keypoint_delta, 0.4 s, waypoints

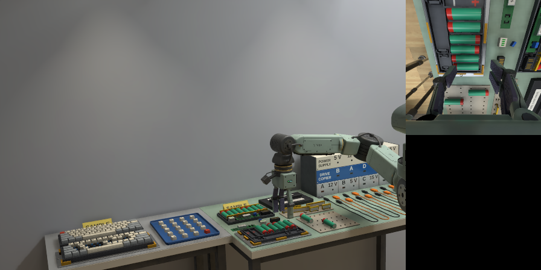R 258 587 1633, -1 100 0, -36 0 93, 69. Camera 1453, -1 18 98, 100 6 0

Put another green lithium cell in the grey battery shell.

R587511551501499499501499499
